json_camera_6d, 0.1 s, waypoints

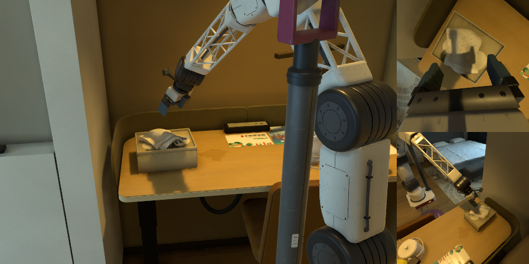R -107 -98 1652, -41 65 63, 60 -33 73, 92. Camera 815, -2 -92 -40
{"arm": {"position": [-0.107, -0.098, 1.652], "rotation": [-0.685, -0.682, 0.257, 0.600, -0.328, 0.730], "gripper": 0.092}}

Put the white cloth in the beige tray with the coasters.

{"arm": {"position": [-0.107, -0.100, 1.650], "rotation": [-0.687, -0.680, 0.256, 0.597, -0.328, 0.732], "gripper": 0.092}}
